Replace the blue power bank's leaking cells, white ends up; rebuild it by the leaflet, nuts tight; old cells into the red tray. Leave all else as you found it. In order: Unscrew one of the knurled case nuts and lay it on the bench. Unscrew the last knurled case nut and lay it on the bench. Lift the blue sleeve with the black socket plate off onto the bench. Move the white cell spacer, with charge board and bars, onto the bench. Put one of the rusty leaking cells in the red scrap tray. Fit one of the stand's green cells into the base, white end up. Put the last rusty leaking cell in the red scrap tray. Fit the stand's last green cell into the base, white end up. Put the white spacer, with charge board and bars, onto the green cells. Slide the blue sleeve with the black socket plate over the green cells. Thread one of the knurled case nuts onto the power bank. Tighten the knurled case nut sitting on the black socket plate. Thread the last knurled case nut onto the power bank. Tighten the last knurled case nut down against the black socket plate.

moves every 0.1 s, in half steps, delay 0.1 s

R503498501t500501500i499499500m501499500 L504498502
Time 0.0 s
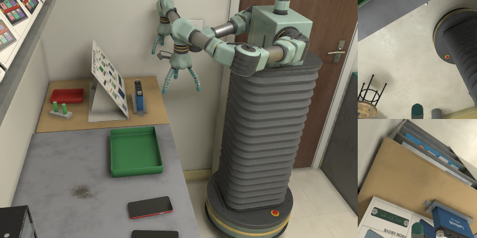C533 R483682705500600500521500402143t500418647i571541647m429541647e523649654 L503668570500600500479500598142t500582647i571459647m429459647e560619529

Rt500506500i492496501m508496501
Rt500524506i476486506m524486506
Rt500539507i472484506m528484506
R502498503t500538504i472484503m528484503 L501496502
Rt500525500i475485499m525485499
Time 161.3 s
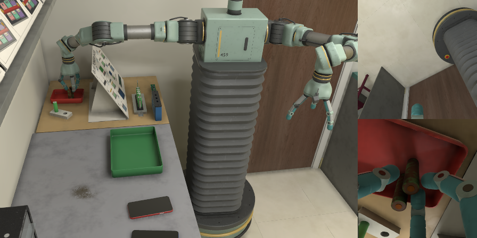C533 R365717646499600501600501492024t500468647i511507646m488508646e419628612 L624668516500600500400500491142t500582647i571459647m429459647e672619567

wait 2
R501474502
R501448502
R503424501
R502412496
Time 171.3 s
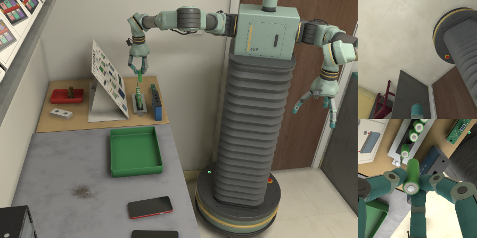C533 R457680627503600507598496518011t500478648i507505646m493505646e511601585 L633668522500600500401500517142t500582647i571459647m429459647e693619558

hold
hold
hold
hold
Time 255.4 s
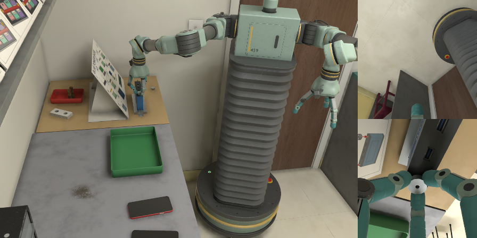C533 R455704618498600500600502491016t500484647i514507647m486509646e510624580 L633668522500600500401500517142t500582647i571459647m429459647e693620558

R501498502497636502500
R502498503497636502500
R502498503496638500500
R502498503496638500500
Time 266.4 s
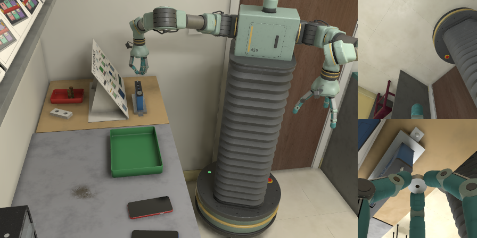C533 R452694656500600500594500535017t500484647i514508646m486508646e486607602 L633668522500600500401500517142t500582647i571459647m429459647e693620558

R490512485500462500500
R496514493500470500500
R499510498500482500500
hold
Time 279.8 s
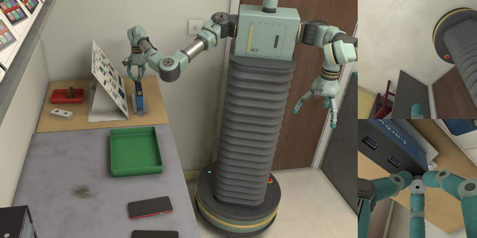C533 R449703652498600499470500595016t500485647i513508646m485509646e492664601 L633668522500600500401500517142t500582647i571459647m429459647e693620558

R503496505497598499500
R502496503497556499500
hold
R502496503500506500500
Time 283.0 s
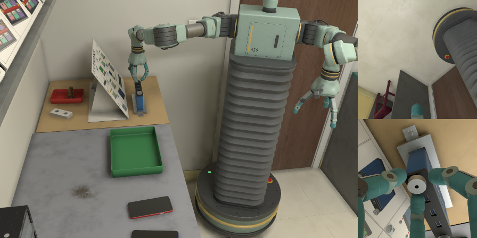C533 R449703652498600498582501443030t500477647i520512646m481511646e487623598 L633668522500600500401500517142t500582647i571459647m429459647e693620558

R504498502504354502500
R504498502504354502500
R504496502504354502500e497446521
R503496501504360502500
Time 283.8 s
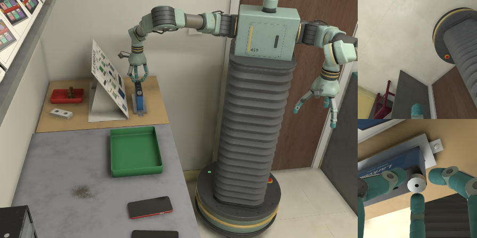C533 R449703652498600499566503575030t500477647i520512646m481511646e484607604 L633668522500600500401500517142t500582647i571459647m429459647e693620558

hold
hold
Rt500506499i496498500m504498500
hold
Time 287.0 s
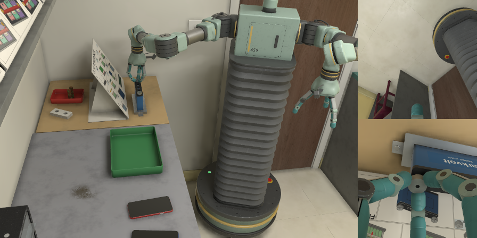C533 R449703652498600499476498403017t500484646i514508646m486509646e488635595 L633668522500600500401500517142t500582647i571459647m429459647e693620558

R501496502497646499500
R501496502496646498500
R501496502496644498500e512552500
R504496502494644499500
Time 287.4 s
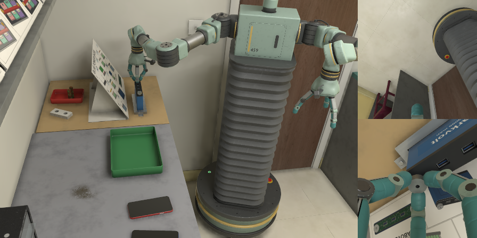C533 R449703652498600499412498452017t500484646i514508646m486509646e490645595 L633668522500600500401500517142t500582647i571459647m429459647e693620558

R504496502497646499500
R504496502497646499500
R501496502497646499500
R501498502494646499500
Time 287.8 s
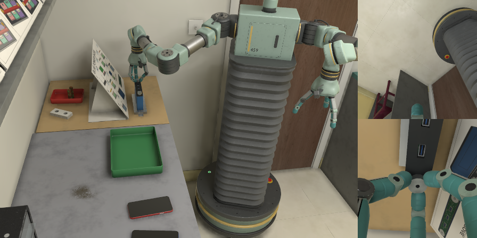C533 R449703652498600499405498531017t500484646i514508646m486509646e491654597 L633668522500600500401500517142t500582647i571459647m429459647e693620558

R501496502494646499500
R504496502494644499500e506548517
R504496502497644499500
R504496502497644499500
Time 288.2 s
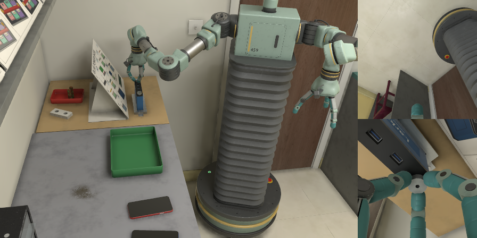C533 R449704652498600499459500591017t500484646i514508646m487509646e491663600 L633668522500600500401500517142t500582647i571459647m429459647e693620558

R501496502497622499500
R501496502497578499500
hold
Rt501506498i493497497m507494497
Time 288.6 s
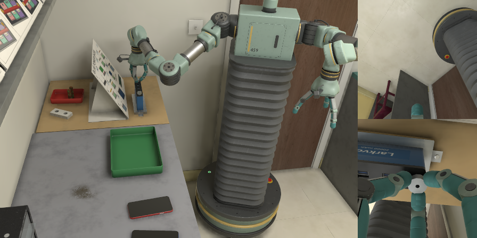C533 R449704652498600499527502596017t500484646i514508646m487509646e492670603 L633668522500600500401500517142t500582647i571459647m429459647e693620558

hold
Rt501506497m507494496
R504496502500498500500t500505498i495498498m506496497
R504498502500488500500t500502499i498499499m502499499
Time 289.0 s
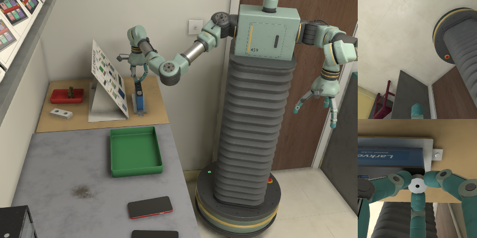C533 R449703652498600499532502595017t500484646i514509646m486509647e492670603 L633668522500600500401500517142t500582647i571459647m429459647e693620558

R504498502500470500500t500499500i501500500m499500500
R502498503501432502500t500498500i502501500m498501500
R502496503503396501500t500497500i503501500m497502500e501464478
R501496502504370502500t500496500i504502500m496503500
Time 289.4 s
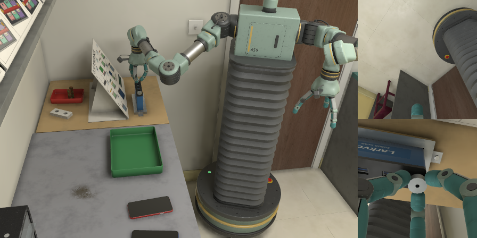C533 R449704652498600498510502600021t500482647i516510647m485510647e492668603 L633668522500600500401500517142t500582647i571459647m429459647e693620558

R503496501504358502500t500496500m496502500
R503498501504354502500
R503496501504354502500m499500500
R501496502504354502500
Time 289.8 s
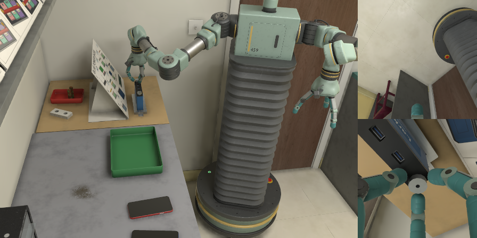C533 R449704652498600499436499577029t500478647i519511647m481512647e491660599 L633668522500600500401500517142t500582647i571459647m429459647e693620558

R502496503504354502500m500499500e497440481
R502496503504354502500
R502496503504354502500
R501496502504354502500
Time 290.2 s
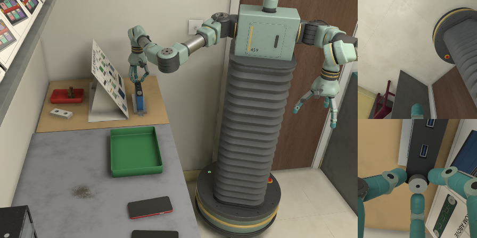C533 R449704652497600499400497505029t500478647i519512647m481511647e490651596 L633668522500600500401500517142t500582647i571459647m429459647e693620558

R503496501504352502500
R503498501504352502500
R503498501504352502500
R501498502504354502500
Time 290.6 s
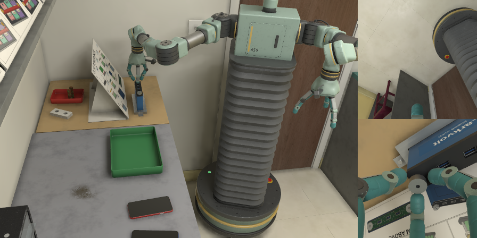C533 R449703652497600499430497429029t500478647i519512647m481511647e489642595 L633668522500600500401500517142t500582647i571459647m429459647e693620558

R501496502504354502500
R501496502506354501500
R504496502506354501500e498444501
R503496501504354502500
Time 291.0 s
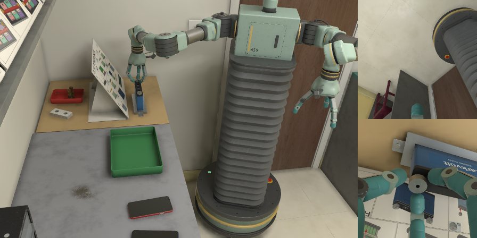C533 R449704652497600499505499400029t500478647i519512647m481511647e488633596 L633668522500600500401500517142t500582647i571459647m429459647e693620558

R504496502504354502500
R503498501504352502500
R504498502504352502500
R501496502504352502500
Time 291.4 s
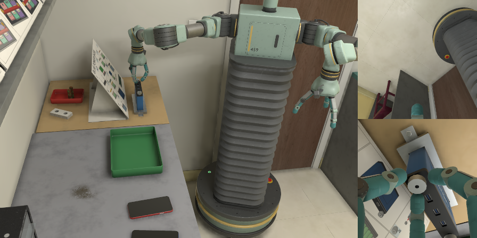C533 R449704652498600499577501436029t500478647i519512647m481511647e487624597 L633668522500600500401500517142t500582647i571459647m429459647e693619558

R502496503504354502500
R502496503504354502500
R504496502504354502500
R503496501504354502500e497446521
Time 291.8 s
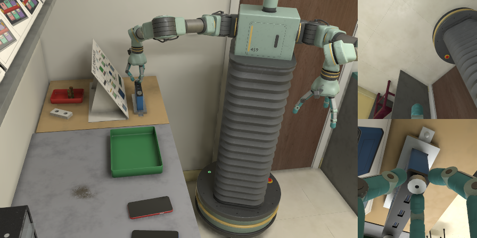C533 R449704652498600499599503514029t500478647i519512647m481511647e486616600 L633668522500600500401500517142t500582647i571459647m429459647e693620558

R503496501504360502500
R503498501503400501500
R502496503501444502500
hold
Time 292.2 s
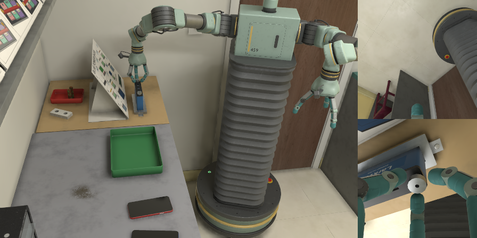C533 R449704652498600499566502575029t500478647i519512647m481511647e484608604 L633668522500600500401500517142t500582647i571459647m429459647e693620558

R501496502500494500500
hold
hold
R504498502
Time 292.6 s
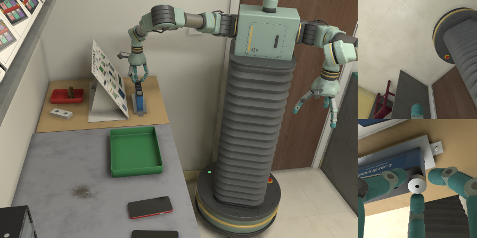C533 R449703652498600499562502578029t500478647i519512647m481511647e484607605 L633668522500600500401500517142t500582647i571459647m429459647e693620558

hold
Rt500505500i496497500m504498500
Ri495497500
Rt500506500i495497500m505497500
Rt500506500i495497500m505497500
Rt500501500i495497500m505497500
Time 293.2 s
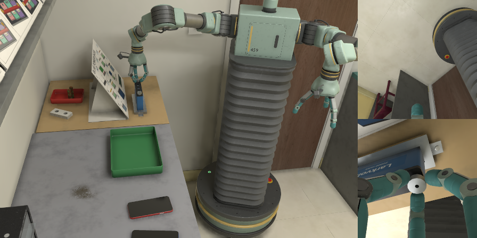C533 R449704652498600499562502578021t500482647i515509647m484509647e484607605 L633668522500600500401500517142t500582647i571459647m429459647e693620558

Rt500503499i497498499m502499499
Rt500506497i493496496m506496496
Rt500510495i489494493m510494494
Rt500511495i488493493m511494494
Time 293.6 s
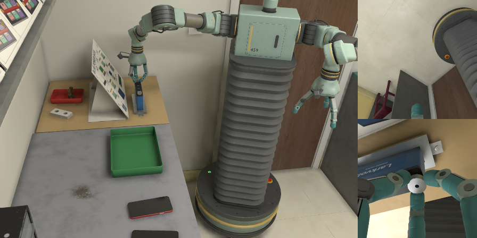C533 R449704652498600499562502578018t500483647i514508647m486508647e484607605 L633668522500600500401500517142t500582647i571459647m429459647e693620558

Rm511494494
R504496502500502500500t500509496
R504496502500516500500
R504498502498538501500
R503498501497574499500
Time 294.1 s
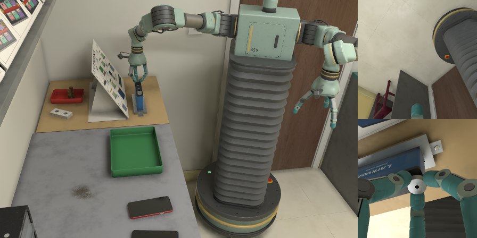C533 R449704652498600499566502575016t500484647i514507647m486508646e484607605 L633668522500600500401500517142t500582647i571459647m429459647e693620558

R503498501497608499500
R501496502496630498500
R501496502496642498500i488496494m510493495
R503496501496644498500
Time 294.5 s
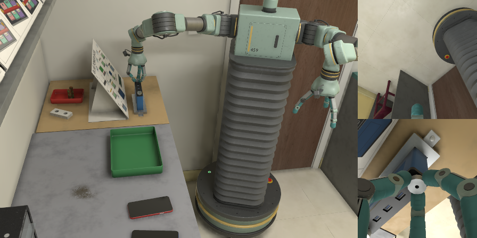C533 R449704652498600499596503526016t500484647i514507647m487509646e485613602 L633668522500600500401500517142t500582647i571459647m429459647e693620558

R504496502497646499500
R504496502497646499500
R504498502497646499500m510492494
R501498502496644498500
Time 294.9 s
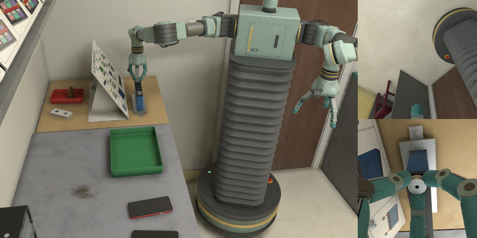C533 R449704652497600499585502447016t500484647i514508647m486509647e487621598 L633668522500600500401500517142t500582647i571459647m429459647e693620558

R501496502496644498500e510550486
R501496502494646499500
R501496502494646499500
R502496503494646499500
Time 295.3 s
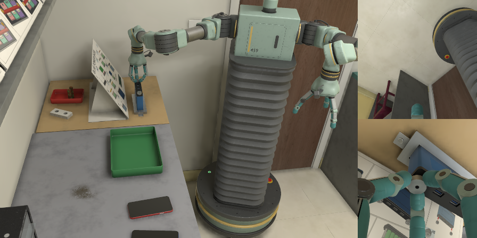C533 R449704652498600499519499402016t500484647i514508647m486508647e488630596 L633668522500600500401500517142t500582647i571459647m429459647e693620558

R502496503496646498500
R504496502496646498500e514554491
R504496502496646498500
R502496503497644499500
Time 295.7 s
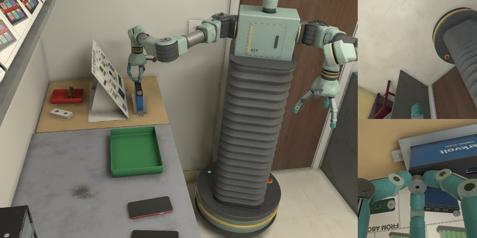C533 R449704652498600499441498420016t500484647i514508647m486508647e489639595 L633668522500600500401500517142t500582647i571459647m429459647e693620558

R502496503496644498500
R502496503496644498500e512552500
R502496503496646498500
R502496503497646499500
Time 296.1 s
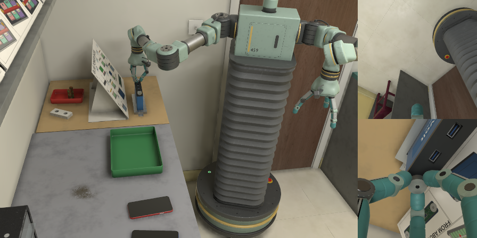C533 R449704652498600499401498488016t500484647i514508647m486508647e490647596 L633668522500600500401500517142t500582647i571459647m429459647e693620558

R502496503497646499500
R504496502497646499500
R504496502496646500500i487496494m510492494
R502496503496646500500
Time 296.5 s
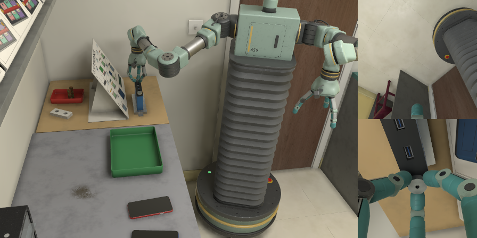C533 R449704652498600499424499565016t500484647i514508647m486508647e491657598 L633668522500600500401500517142t500582647i571459647m429459647e693620558

R502496503494644499500
R502496503494644499500e506546517
R502496503496638498500
R502496503497600499500
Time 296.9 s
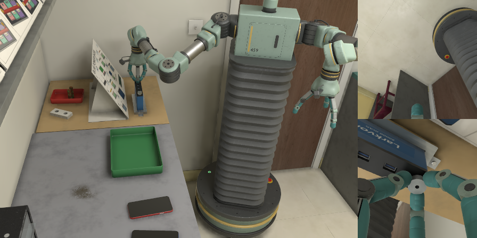C533 R449704652498600499496501600016t500484647i513508647m486508647e492665601 L633668522500600500401500517142t500582647i571459647m429459647e693620558

hold
R504496502500520500500t500507497i490497496m509493495
R503496501500506500500t500506497i492497496m508494495
hold
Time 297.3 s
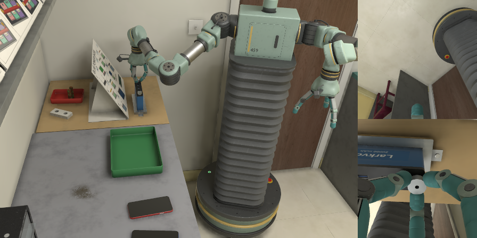C533 R449704652498600499529502596017t500484647i513508647m486508647e492669603 L633668522500600500401500517142t500582647i571459647m429459647e693620558

hold
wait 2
R504496502
R506494501
hold
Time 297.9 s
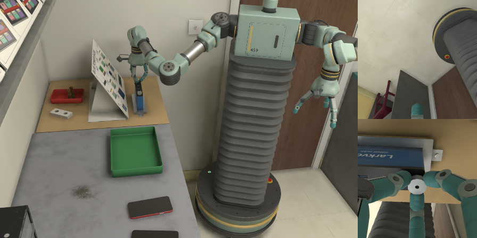C533 R449704652498600499530502596017t500484647i513508647m486508646e492669603 L633668522500600500401500517142t500582647i571459647m429459647e693620558

hold
hold
R501496502500488500500t500505498i494498497m506496497
R501494502501470502500t500502499i498499499m502499499
R501494502501434502500t500499500i501500500m499500500
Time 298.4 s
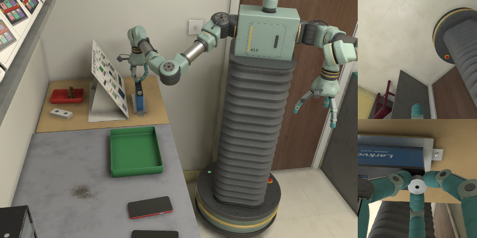C533 R450704652498600499528502596017t500484646i514509647m485508646e492669603 L633668522500600500401500517142t500582647i571459647m429459647e693620558

R501494502501402502500t500498500i502501500m498501500
R504496502503378501500t500497500i503501500m498502500
R502496503504368502500t500496500i504502500m497503500e499450477
R501498502504364502500
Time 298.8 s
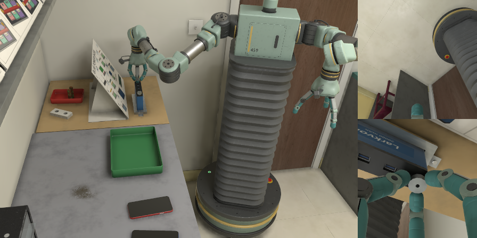C533 R449703652498600499482501598022t500482647i516510647m483509647e492664601 L633668522500600500401500517142t500582647i571459647m429459647e693620558

R501496502504362502500i503501500
R503498501504362502500t500499500
R504498502504362502500t500499500
R504496502504364502500
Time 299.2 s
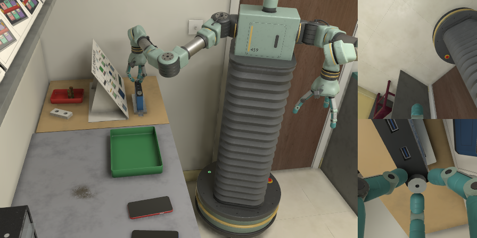C533 R449703652498600499418499558028t500478647i519511647m481511647e491656597 L633668522500600500401500517142t500582647i571459647m429459647e693620558

R501496502503364501500
R501496502503362501500
R501496502503362501500
R503498501504362502500
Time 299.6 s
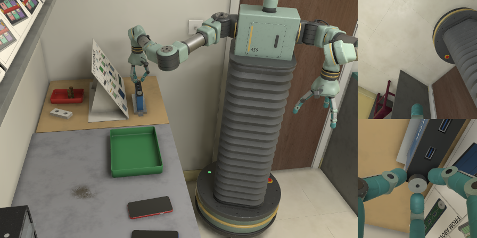C533 R449703652498600499401498484029t500478647i519511647m481511647e490647596 L633668522500600500401500517142t500582647i571459647m429459647e693620558

R503496501504364502500e501446490
R504496502504362502500
R502496503504362502500
R502496503504362502500
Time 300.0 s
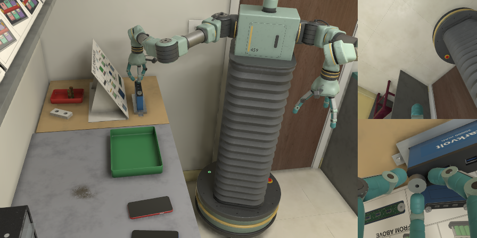C533 R449703652498600499441498419029t500478647i519511647m481511647e489638595 L633668522500600500401500517142t500582647i571459647m429459647e693620558

R501496502504364502500
R503498501504364502500
R503498501504362502500
R503496501504362502500
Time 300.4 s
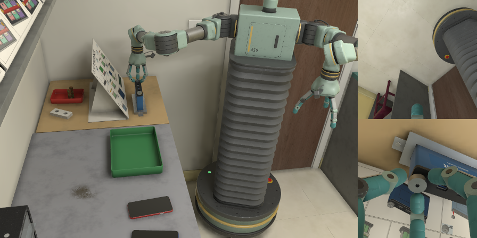C533 R449703652498600499515499401029t500478647i519511647m481511647e488630596 L633668522500600500401500517142t500582647i571459647m429459647e693620558

R501496502504362502500
R502496503503362501500
R502496503503362501500e496448512
R504496502504364502500
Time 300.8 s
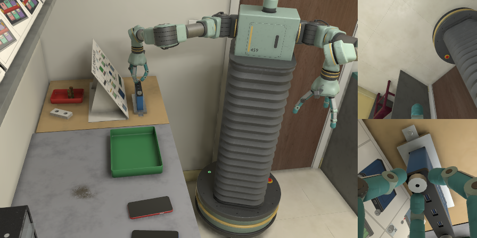C533 R449703652498600499580501440029t500478647i519511647m481511647e487622598 L633668522500600500401500517142t500582647i571459647m429459647e693620558

R503498501504364502500
R503498501504364502500
R503496501504362502500
R502496503504362502500
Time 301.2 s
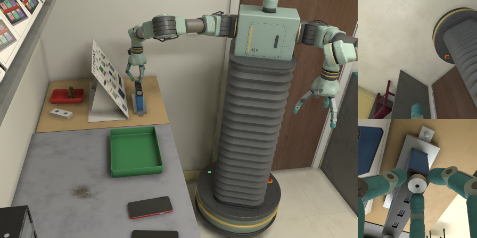C533 R449704652498600499599502513029t500478647i519511647m481511647e486614601 L633668522500600500401500517142t500582647i571459647m429459647e693620558

R502496503503370501500
R502498503501406502500
hold
R503496501500480500500
